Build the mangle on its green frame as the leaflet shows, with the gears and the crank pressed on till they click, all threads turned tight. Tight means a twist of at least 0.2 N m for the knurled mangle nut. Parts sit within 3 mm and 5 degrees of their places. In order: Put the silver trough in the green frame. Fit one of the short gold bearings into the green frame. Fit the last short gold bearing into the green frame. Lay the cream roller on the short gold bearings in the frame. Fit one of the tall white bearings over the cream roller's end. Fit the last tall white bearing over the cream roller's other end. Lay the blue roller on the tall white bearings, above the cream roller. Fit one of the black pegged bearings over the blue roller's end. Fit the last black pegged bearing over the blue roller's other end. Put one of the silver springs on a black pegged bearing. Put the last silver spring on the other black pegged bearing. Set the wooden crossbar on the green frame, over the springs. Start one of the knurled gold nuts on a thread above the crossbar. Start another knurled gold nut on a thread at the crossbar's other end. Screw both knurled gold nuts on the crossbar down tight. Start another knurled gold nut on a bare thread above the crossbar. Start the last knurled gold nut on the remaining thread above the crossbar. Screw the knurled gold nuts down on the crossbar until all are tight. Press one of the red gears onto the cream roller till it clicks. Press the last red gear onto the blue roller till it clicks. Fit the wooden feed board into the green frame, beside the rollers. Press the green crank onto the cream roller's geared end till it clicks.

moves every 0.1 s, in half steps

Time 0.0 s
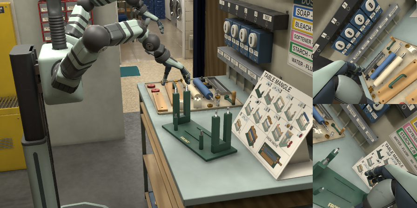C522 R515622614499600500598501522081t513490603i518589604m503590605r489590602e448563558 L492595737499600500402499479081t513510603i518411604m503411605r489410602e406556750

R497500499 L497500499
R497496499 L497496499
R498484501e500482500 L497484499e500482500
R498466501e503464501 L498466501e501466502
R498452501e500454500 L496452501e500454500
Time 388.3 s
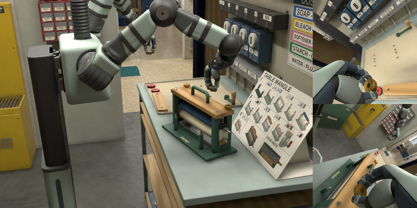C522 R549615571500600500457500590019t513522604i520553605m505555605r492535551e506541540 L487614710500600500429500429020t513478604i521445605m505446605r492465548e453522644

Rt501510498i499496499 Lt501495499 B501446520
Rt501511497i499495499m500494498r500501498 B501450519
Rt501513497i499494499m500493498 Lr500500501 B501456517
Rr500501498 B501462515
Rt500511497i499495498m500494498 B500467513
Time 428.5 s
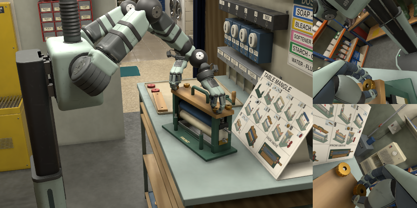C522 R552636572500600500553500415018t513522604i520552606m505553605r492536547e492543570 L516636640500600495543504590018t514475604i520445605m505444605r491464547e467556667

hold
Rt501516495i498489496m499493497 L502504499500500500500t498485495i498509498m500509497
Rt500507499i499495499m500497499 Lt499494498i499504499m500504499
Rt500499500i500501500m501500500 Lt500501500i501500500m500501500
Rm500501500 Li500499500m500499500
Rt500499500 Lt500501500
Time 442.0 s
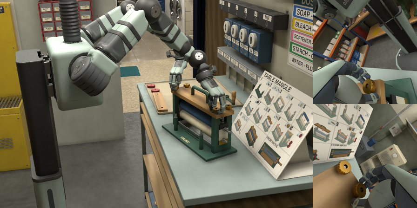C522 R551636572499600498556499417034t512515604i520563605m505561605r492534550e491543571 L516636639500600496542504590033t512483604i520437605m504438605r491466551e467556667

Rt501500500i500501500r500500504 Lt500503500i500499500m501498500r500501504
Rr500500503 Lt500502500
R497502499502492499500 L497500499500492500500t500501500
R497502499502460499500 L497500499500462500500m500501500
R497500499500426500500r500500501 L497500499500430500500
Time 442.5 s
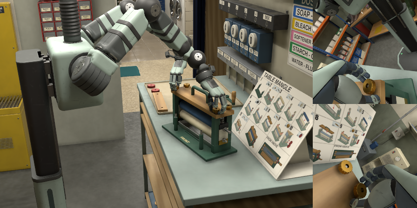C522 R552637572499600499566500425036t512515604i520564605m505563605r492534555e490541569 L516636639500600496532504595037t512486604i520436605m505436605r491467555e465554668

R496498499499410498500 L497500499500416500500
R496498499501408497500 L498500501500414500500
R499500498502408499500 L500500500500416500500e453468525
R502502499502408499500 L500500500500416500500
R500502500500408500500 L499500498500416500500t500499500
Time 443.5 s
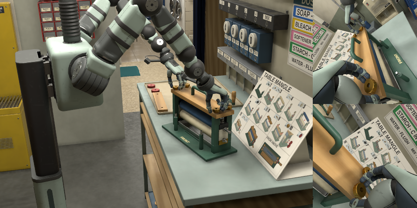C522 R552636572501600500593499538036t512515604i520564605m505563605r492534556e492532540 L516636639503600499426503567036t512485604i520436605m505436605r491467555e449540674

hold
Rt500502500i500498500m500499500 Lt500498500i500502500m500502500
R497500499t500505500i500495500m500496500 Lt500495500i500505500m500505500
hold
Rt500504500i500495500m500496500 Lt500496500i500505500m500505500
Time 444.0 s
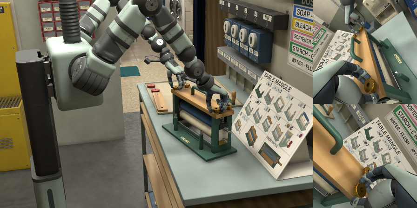C522 R551636572501600500593500538029t513519604i520560605m505560605r492534556e492532540 L516636639503600499426503568029t513481604i520440605m505440605r491467555e449541674

Rt500504500i500495500m500496500 Lt500496500i500504500m500505500
Rt500504500m500496500 Li500505500m500505500
Rt500504500i500495500m500496500 Lt500496500i500499500m500505500
Rt500499500i500501500m500496500 Lt500499500i500501500m500501500
Rt500501500i500499500m500501500 Lt501490497i499505498m500504498r500499499
Rt501511497i499495498m500497498r500500499 Lt502483495i499509498m500507497r500500497
Rt502520494i499490497m500493497r500500497 Lt501486496i499508498m500506497
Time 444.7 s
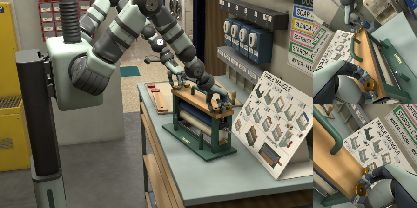C522 R551636573501600500593500538021t513522605i520556605m505556605r492534555e492532540 L516636639503600499426503568020t513477604i520443605m505445605r491466554e449541674

Rt502518495 Lt501485496i499508498m500507497r500500498
R498502501500504500500 L497500499500502500500r500500498
R498500501500518500500r500500498 L497500499500512500500r500500498
R496500501500530500500r500500498 L499502498500520500500r500500498
R496502501500536500500r500500498 L499502498499524498500
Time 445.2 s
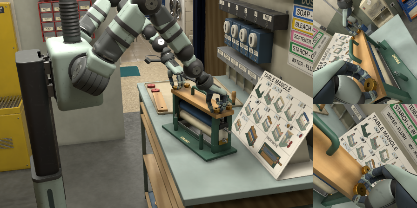C522 R551636572500600499596500527019t512523604i520555605m505555605r492534552e491531544 L516636639503600498432503573019t512477604i520443605m505446605r491466550e450541674

R496502501500534500500r500500498 L497502497501522497500t502484495i499509498m500508497r500499498
R496500501500520500500t505518494i498490497m500492497r500500498 L497500497500512500500
Rt505521493i498489497m499490496r500500498 Lt501483495i499510498r500499498
Rt506523492i498488497m499489496r500501498 Lt501481493i499511497m499508497
Lt502478492i499512496m499509496r500499499
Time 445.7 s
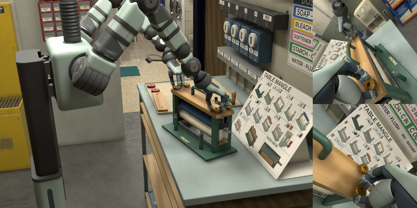C522 R551636573500600499599500512018t510524604i520554605m505555605r492534549e490531549 L517636639503600498439503579018t513476604i520444605m505447604r491465548e451542674

R498502501500502500500t507527489i498486495m500487495 L495502497500504500500t503472488i498514495m499512495r500499499
R497502499501512502500t508532485i497483493m500485493r500501499 L497502497500512500500t504468485i498517494m500514494
R496502499501520502500t508533484i497483493m500485493 L497500497500518500500t504467484m500514493
R496502499500524500500t509535483i497481493m499483492 L496500495500522500500t504467484i497519493m500514493
R496502499500522500500 L494502495500522500500
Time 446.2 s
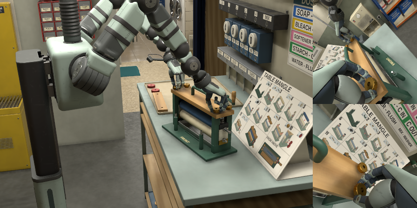C522 R551636573500600499600500500017t510524604i521554605m505554605r492536547e489532552 L517636639503600498449503586016t513475604i521444605m504449604r491464547e452544674

L494500494500514500500
R496502499500504500500 L494500495
L494500495500502500500
Rt510535483i494481492r500501500
R496502501500502500500 L494502495500502500500
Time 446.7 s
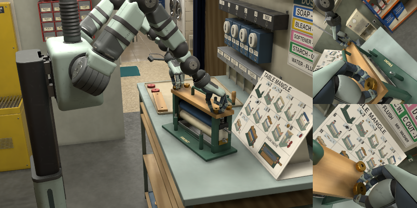C522 R551636572500600499600500494015t511525604i522554606m502552604r492536547e489532554 L517636639503600498454503589016t513475604i519444605m504449604r491464547e453544674

R497502503500510500500 L494502495500508500500
R498502501500520500500 L494500495500514500500
R497502499500524500500 L496502495500516500500
R496502499500522500500 L496502495500516500500t502467483m500512494
Rt510534483i499478491m503486494
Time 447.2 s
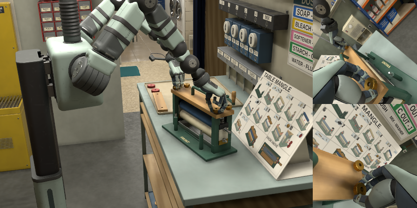C522 R551636572500600499598500479016t510525604i518556606m502552604r492537547e488533558 L517636639503600498464503593016t514475604i519444605m504449604r491464547e455545674

hold
R498502501501502502500
Ri494477490
R497502505
R497502505502500499500 L496500495498502501500
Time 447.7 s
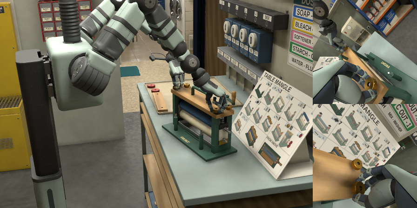C522 R551636571499600499597500476014t513525604i528552605m505551604r492537547e488533558 L517636639503600498465503594015t513475604i519444605m503450604r491464547e455546674

R497502505502508499500i489478490 L496500495498508501500
R497502505500518500500 L496500495500514500500t501467484m501511495
R497502503500522500500 L496502495500518500500
R496502501500520500500t510535482i496477490m499488494 L494502495500516500500
R496502499500514500500 L494500495500510500500
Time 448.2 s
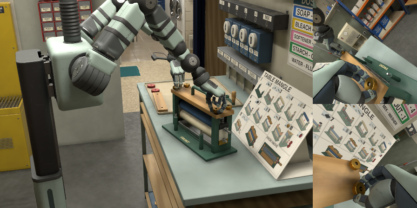C522 R551636572499600499593500462016t511525604i517556606m505551604r492537547e488534561 L517636639502600497476503597015t512475604i519444605m504450604r491464547e456547673

hold
Rt509533483i504479492m501492496
R499500504
R499500504502502499500t507533483i502477491 L494502495500504500500
R500500506502514499500i498476490m499494497 L497502497500516500500
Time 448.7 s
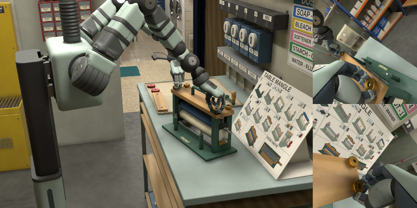C522 R550636570499600498591500459011t514527604i520556606m506546602r492537547e488535562 L517636639503600497478503597015t512475604i519445605m504450604r491464547e457547673

R498500507502522499500i496475489m499496498 L497502497500524500500
R499500509502516499500i494474488m500501501 L497502497498518501500
R500500508t508528485i494475489m500497498
hold
hold
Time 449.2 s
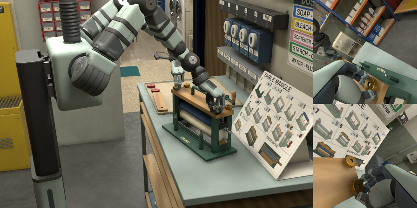C522 R550636570499600499586500448006t511530603i522556606m505540599r492537547e488536564 L517636639502600496489504599015t512475604i519445605m504450604r491464547e459549672

Rt507520491i495482493
Rt502506498i498494499m500501501
Rt500499500i501500500m500502501
Ri501500500m500503501
Rt501500500i501500500
Rt501500500i500500499m500503501
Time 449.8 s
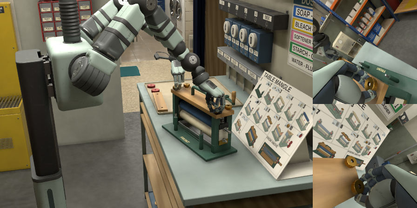C522 R550636571499600499586500449010t510527603i522558606m504541599r492537547e488536564 L517636639502600496489504599015t512475604i519444605m504450604r491464547e459549672

Rt501497500i501502500m501506502
Rt502492500i500505499m501515504r500499503
Rt503487501i499509499m501524506r500499504
Rt502490501i498507499m501528506r500499504
Ri498502500m501525503r500499504
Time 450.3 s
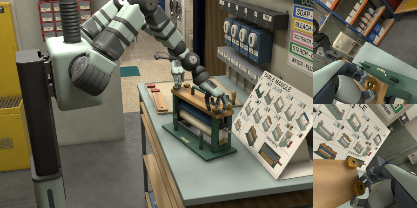C522 R550636572499600499586500449035t513516604i521566605m505562604r492535551e488536564 L517636639502600496489504599015t512475604i519444605m504450604r491464547e459549672

Rt500499500i499498500m500505501r500499504
Ri500497500m500495500r500499503
R501500502500498500500i500498500r500499502
R504500505m500495500
R503502503
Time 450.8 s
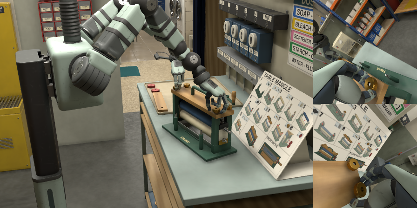C522 R551636573499600499586500450036t513515604i520564605m506564605r492534555e488536564 L517636639502600496489504599015t512475604i519444605m504450604r491464547e459549672

hold
R497500499
hold
L494500495501504502500
L494500495503512501500
L496502495500520500500
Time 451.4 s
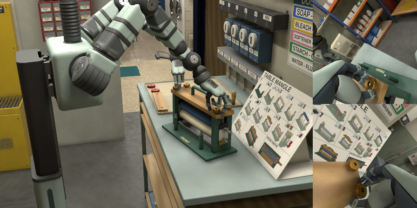C522 R551636573499600499586500450036t513515604i520564605m506564605r492534555e488536564 L517636639502600497494503600015t512475604i518444605m504450604r491464547e459549672

Lt501467484m500510496
L495500497500506500500
hold
hold
L494502495500512500500
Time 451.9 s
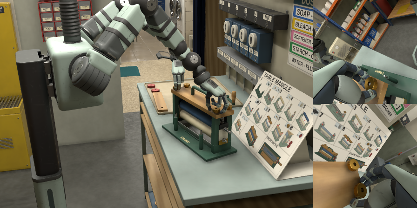C522 R551636573499600499586500450036t513515604i520564605m506564605r492534555e488536564 L517636639502600496499504600015t512475604i518444605m504450605r491464547e460550671

L494502495500522500500
hold
Li499521492
L495502497500502500500
hold
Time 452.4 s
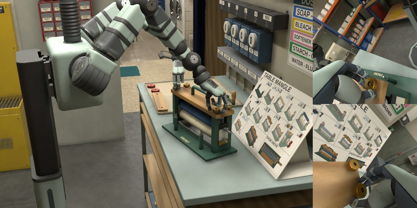C522 R551636573499600499586500450036t513515604i520564605m506564605r492534555e488536564 L517636639502600496507504600015t512475604i520444605m504451604r491464547e462551671

L495502497500504500500
L494502495500512500500
L494502495501520502500
L494502495501516502500
hold
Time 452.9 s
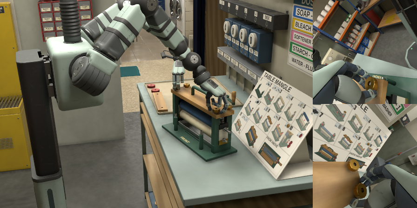C522 R552636573499600499586501450036t513515604i520564605m506564605r492534555e488536564 L517636639501600496516504599014t513475604i520444605m504451604r491464547e463553670

hold
L495502497500514500500
L495502497500522500500
L494502495500518500500
Lt498467484m501507496
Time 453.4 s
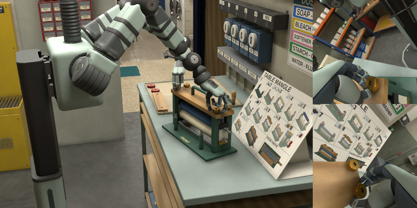C522 R552636573499600499586501450036t513515604i520564605m506564605r492534555e488536564 L518636638501600495527504596001t505464600i520446605m504456602r491464547e465554668

Lt506472486i497524490m501507497
L492500507t511482491i497519493m500511494
Lt511486493i499516494
Lt509496499i501508497m499508496r500500502
Lt505515505i500495500m501495500r500502505
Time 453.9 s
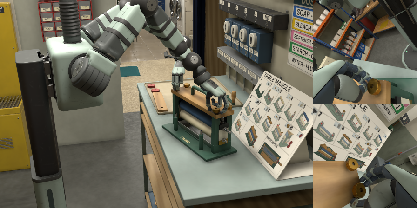C522 R552636572499600500586501450036t513515604i520564605m506564605r492534555e488536564 L518636637501600495528504596000t507455597i520451605m505451605r491464548e465555668

Lt503528507i500486501m501486501r500502506
Lt503532507i501485500m500487500r500501505
Lt504537507i500488500r500500504
Lt507540506i500496500m500496500
Lt509542505
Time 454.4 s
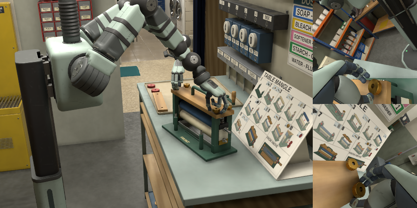C522 R551636572499600499586501450036t513515604i520564605m506564605r492534555e489536564 L517636638501600496528504596037t509486603i520436605m505437605r491466555e465554668

L497512509501498502500t513528501
Lt503498501
Lt499486501
Lt497485501
Lt498491500
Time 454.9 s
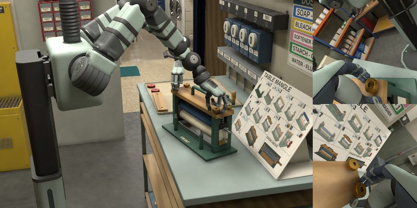C522 R551636573499600499586500450036t513515604i520564605m506564605r492534555e488536564 L517636638500600496527504596039t513488605i520436605m505436605r491466555e465554668

hold
hold
hold
R497502499500498500500 L497500499500498500500
R497502499499490498500 L497502499500486500500
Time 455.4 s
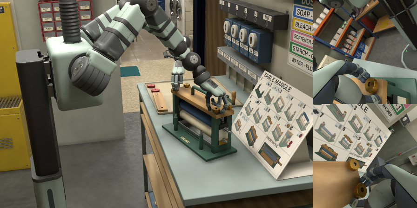C522 R551636573499600499587500451036t513515604i520564605m506564605r492534555e488536564 L517636639500600496526504597036t513485605i520436605m505436605r491466555e465554668

R497500499499484498500 L496502501500474500500
R497500499499480498500 L494500502500468500500
R497500499500480500500 L496500501500466500500
R497500499500480500500 L498500501500466500500
R497502499502480499500 L498502501500466500500
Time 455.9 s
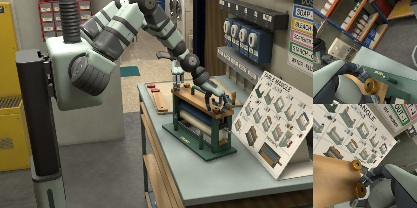C522 R551636573500600499595500468036t513515604i520564605m506564605r492534555e488534561 L517636639501600496496504600036t512485604i520436605m505436605r491466555e461550671

R497502499502482499500 L496502499499466498500
R499500498500482500500 L496500499499468498500e478486515
R498500501500480500500 L496500501500468500500
R498500501500482500500 L496502501500470500500
R499502498500490500500 L497502499500480500500
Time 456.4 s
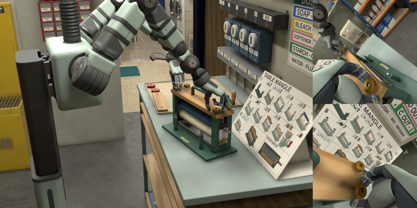C522 R551636573500600499599500483036t513515604i520564605m506564605r492534555e488533557 L516636639503600497468504595036t512485604i520436605m505436605r491466555e455546674

R499502498500496500500
R497502499 L497500499
hold
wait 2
Rt500502500i500497500m500496500 Lt500497500i500503500m500503500
Rt500504500i500495500m500495500 Lt500496500i500505500m500505500
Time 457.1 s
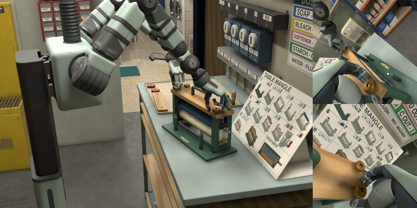C522 R551636573500600499599500484035t513516604i520563605m506563605r492534555e489533557 L516636639502600497466504594035t512485604i520437605m505437605r491466555e455546674

Rm500495500 Lt500496500m500505500
Rt500503500i500495500m500495500 Lt500496500i500505500m500505500
Rt500503500i500495500m500495500 Lt500496500i500505500m500505500
Rt500503500i500495500m500495500 Lt500496500i500505500m500505500
Rt500503500i500495500m499500500 Lt500495500i499500500m500505500
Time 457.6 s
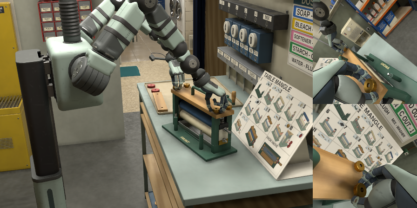C522 R551636573500600499599500484024t513520604i520557605m506556606r492534555e489533557 L516636639502600497467504594023t512480605i520443605m505444605r491466555e455546674

Rt500503500i500501500m500501499 Lt500499500i499501500m500501500
Ri499498499m500496498 Lt501490497i499505498m500504498r500500499
Rt501512497i499493498m500491497r500500498 Lt502482494i499510497m500508496r500500497
Rt502520494i498487496m499487496 Lt501483495
Rt502522492i498487496r500500497 Li499510498m499509497
R498500501500504500500t501514496i499491498m500492498 L497500499500502500500t501484495r500500498
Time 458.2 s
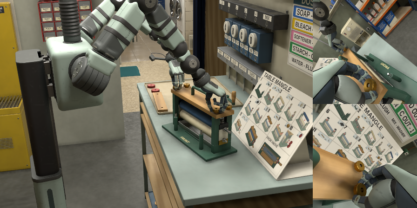C522 R551636573500600499599500484018t512523604i520555605m505554605r492534553e489533557 L516636639502600497467504594020t513477604i520445605m505446605r491466552e455546674

R498500501500510500500t502516495i499490497m500491497r500500498 L500502500500508500500t501483495r500500498
R498500501500510500500t503518494i498489497m500490496r500500498 L500502500500510500500m500509496r500500498
Rt503514496i498492498m500492497r500500498 Lt501482494i498510497r500499498
Rr500500498 Lt501484495i498509497m500507497r500499498
Rt504516495i499492497m499491496r500500498 Lr500499498
R497502499t504518494i499490497m499490496r500501498
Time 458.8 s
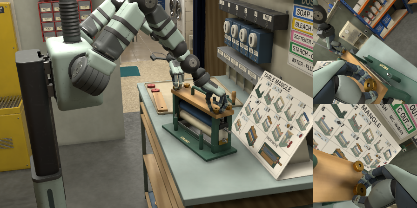C522 R551636573500600499598500479019t512523604i520554605m505554605r492534549e488533558 L516636639502600497471504596019t513477604i520445605m505446605r491465548e456547674

Rt504520493i498489496m499489495
R497500499500502500500t504525490i498487495m500487494 L498502501500502500500t501481494i498511497m500508497r500499499
R497500499500510500500t505531486i497484494m500484492r500501499 L497502499500510500500t502476492i498513496m500511496
R497502499500520500500t505532485i497483493m499483492 L497502499502518499500t502476491m500511495r500499499
R497502499500524500500t505534484i497481493m498481491 L497502499502522499500
R497500499500522500500t504533484r500501499 L495502497500522500500t502476491i498514495
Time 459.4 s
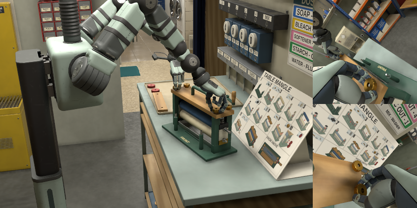C522 R552636573500600499595500468017t513524604i520553605m503554605r492535547e488534561 L517636639502600497482503598018t513476604i520445605m505447605r491464547e457548673

R497500497500514500500 L495500497500514500500t502475490i498515495m500511495
Rt504530487i496484494m505486494 Lt502472488i498517494m499512494
Rt503523491i496487495m505490496 Lt502469486i498518493m499514493
Lt503468485i498519493
R498502501500502500500t502528488i496484494m502486493 L495502497500502500500
